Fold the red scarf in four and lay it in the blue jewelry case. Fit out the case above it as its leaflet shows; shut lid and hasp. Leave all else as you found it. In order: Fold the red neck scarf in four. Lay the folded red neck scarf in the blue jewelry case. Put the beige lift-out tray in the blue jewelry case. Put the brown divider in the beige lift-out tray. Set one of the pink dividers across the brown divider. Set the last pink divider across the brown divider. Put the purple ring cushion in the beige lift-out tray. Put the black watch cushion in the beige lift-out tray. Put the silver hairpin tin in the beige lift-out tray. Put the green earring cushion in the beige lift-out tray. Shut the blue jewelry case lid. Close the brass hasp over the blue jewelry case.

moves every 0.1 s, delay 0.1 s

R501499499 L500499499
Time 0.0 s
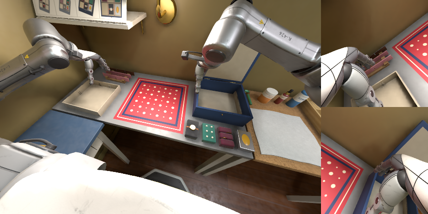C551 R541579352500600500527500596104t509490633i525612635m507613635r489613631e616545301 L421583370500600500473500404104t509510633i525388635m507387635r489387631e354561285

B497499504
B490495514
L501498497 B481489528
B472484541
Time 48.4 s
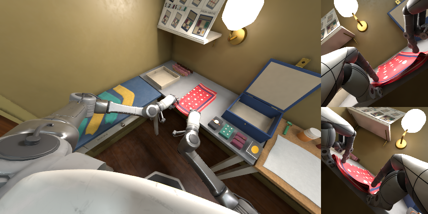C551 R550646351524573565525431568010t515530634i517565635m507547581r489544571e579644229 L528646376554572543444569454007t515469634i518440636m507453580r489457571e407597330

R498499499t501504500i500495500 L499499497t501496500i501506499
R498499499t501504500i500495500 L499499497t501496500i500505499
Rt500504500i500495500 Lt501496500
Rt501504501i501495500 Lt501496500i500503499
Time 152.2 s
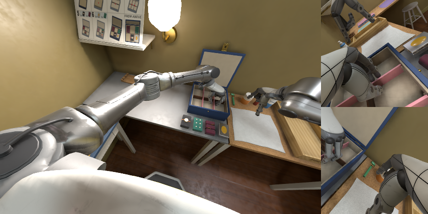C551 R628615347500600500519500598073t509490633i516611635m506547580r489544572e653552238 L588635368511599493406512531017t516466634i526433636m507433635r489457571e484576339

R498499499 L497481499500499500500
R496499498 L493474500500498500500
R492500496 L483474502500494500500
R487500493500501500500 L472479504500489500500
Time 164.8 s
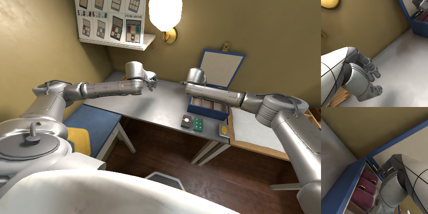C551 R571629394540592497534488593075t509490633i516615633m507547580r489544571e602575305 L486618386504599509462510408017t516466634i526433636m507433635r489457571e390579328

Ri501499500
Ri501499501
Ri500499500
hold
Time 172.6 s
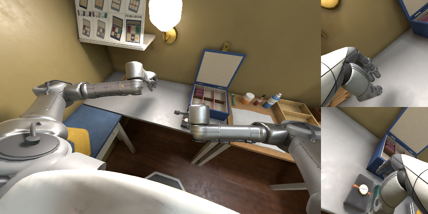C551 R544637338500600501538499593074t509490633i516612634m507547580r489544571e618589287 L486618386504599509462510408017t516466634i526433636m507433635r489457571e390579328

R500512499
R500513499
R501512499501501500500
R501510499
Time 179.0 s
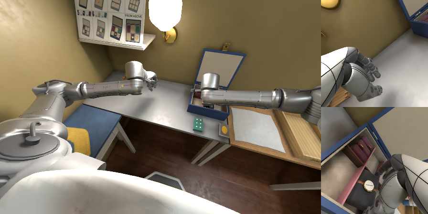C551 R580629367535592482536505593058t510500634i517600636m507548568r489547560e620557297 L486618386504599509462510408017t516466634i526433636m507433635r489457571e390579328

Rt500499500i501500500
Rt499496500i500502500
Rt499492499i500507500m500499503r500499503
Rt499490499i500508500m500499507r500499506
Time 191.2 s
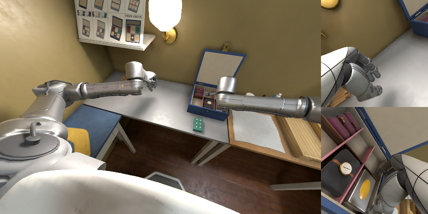C551 R598629361535591480536506593066t510496634i516609635m507547580r489543571e632556285 L486618386504599509462510408017t516466634i526433636m507433635r489457571e390579328

hold
hold
R499495497
R499489497t498489497
R498481496t499493499e501489500
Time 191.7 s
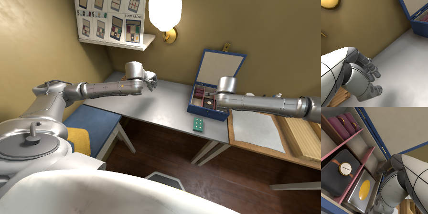C551 R598629361535591480536506593069t509493633i516609635m507547580r489543571e632556285 L486618386504599509462510408017t516466634i526433636m507433635r489457571e390579328

R496476495501500501500t501505502e502485499
R490478489502500503500t501508503
R481484481503499506500
R472492472504499508500
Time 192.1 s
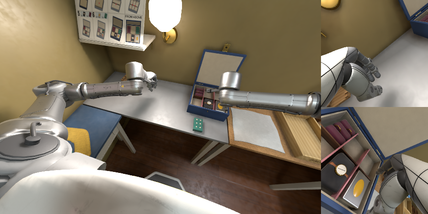C551 R596621359534592482536505593073t509489633i516609635m507547580r489543571e634552284 L486618386504599509462510408017t516466634i526433636m507433635r489457571e390579328

R466499466505499509500
R463503462505499510500t500501500e505511492
R462504462505499510500e504513493
R462505463505499511500e501517495
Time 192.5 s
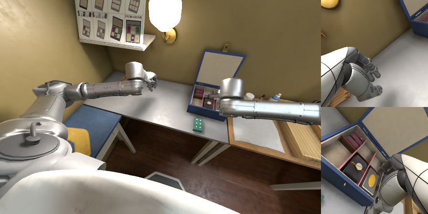C551 R582620346522597489534503594069t509493634i516609635m507547580r489543571e637554279 L486618386504599509462510408017t516466634i526433636m507433635r489457571e390579328

R463507466505499511500e500520496
R469513473504499509500e498523498
R476519482504500508500e495526499
R483526493503500506500e497526498
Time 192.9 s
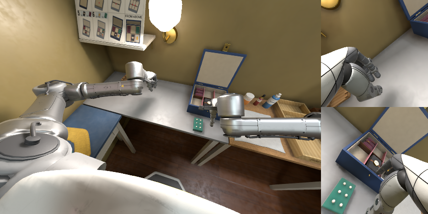C551 R567623333509600497532500595069t509493634i516609635m507547580r489543571e637562278 L486618386504599509462510408017t516466634i526433636m507433635r489457571e390579329

R489528500502499505500
R494523503502499503500
R496515502
R498507500501500501500
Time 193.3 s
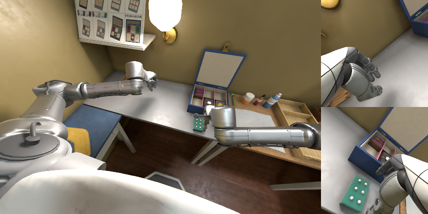C551 R561633333502600501532499595069t509493634i516609635m507547580r489543571e635571277 L486618386504599509462510408017t516466634i526433636m507433635r489457571e390579328

R500502499
hold
hold
R500503500t500498500i500501500
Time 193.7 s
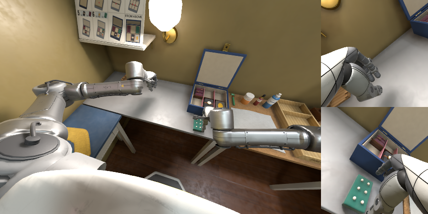C551 R561635333501600501532498595069t509493634i516609635m507547580r489543571e635573276 L486618386504599509462510408017t516466634i526433636m507433635r489457571e390579329

R500508500500501500500t499497499i500503499
R500513500
R500516499500501501500
R500516499
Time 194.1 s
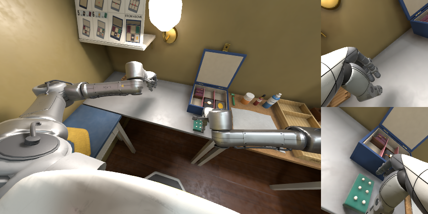C551 R561638333501600501533499595072t509491633i516610635m507547580r489543571e635575276 L486618386504599509462510408017t516466634i526433636m507433635r489457571e390579328

R501513499e498505499
R500508499
R500502499
hold
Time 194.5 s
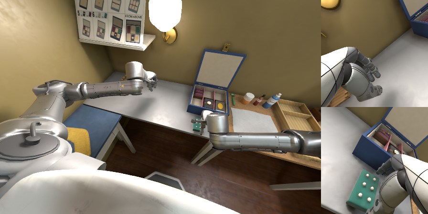C551 R561644333500600501533499594073t509490633i516611635m507547580r489543571e634578275 L486618386504599509462510408017t516466634i526433636m507433635r489457571e390579328

hold
Rt501505501i500498501
Rt501508501i500495501
Rt502510501i500491501
Rt502510500i500490500
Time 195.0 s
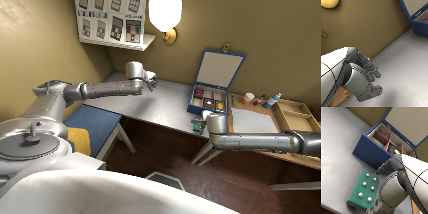C551 R561644333500600501533499594067t509495634i516608635m507547580r489543571e634578275 L486618386504599509462510408017t516466634i526433636m507433635r489457571e390579328

Rt501504500i500492500
Rt500505501i500496501
Rt501521501i501481502m500500497r500501498
Rt502538498i502466499r500500497
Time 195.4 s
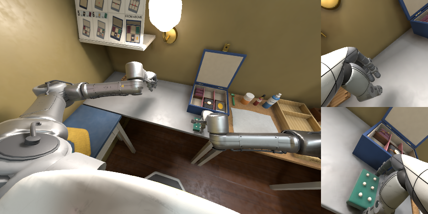C551 R561644333500600501533499594058t510500634i516601636m507547580r489543571e634578275 L486618386504599509462510408017t516466634i526433636m507433635r489457571e390579328

Rt502542495i503459496m500500496
Rt502542495m500500497r500500497
Rt502541495i502459496m500500497r500500497
Rt502541495m500500497r500500497
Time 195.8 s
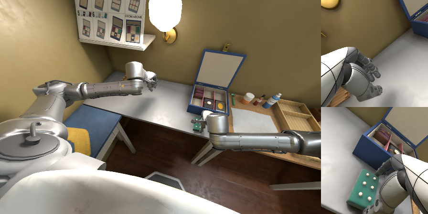C551 R561644333500600501533499594054t511503634i517600636m507547576r489543568e634578275 L486618386504599509462510408017t516466634i526433636m507433635r489457571e390579328

Rt502541495m500500497r500501497
Rt502541495m500500497r500501497
Rt502542495m500500497r500501497
Rt502542495m500500497r500501497
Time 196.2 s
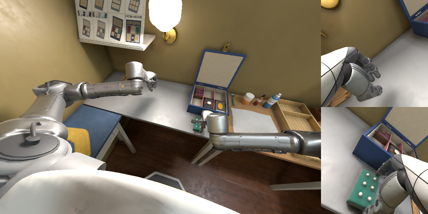C551 R561644333500600501533499594055t511503634i516600636m507547572r489544564e634578275 L486618386504599509462510408017t516466634i526433636m507433635r489457571e390579328

R500498499t502542495m500500497
R500492499500500499500t502542495m500501498r500501498
R499484499500500498500t502542495i503459496m500501498r500502499
R498471500500501495500t502542495
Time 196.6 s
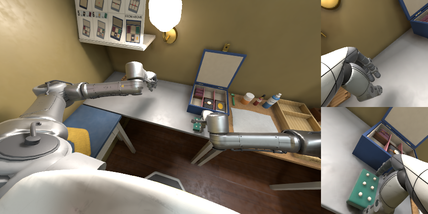C551 R561643333501600501533499594055t511503634i516600636m507548568r489545561e634578275 L486618386504599509462510408017t516466634i526433636m507433635r489457571e390579328

R497460500499502491500t502542495e491478523
R497455502499502489500t502541495e486472529
R501458506499502488500t502541495e488471526
R510469516499501490500t502542495
